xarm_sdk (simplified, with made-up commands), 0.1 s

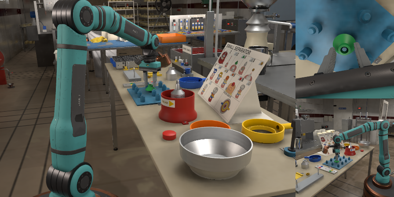R 633 279 45, 0 0 -100, -40 92 0, 42. Camera -234 -986 445, 53 79 -30, 83 -56 -3
arm.set_servo_cartesian([633.3, 279.0, 44.8, -179.9, 0.1, -156.6])
arm.set_gripper_position(325)

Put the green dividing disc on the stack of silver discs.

arm.set_servo_cartesian([633.3, 278.6, 44.4, -180.0, 0.1, -156.6])
arm.set_gripper_position(163)
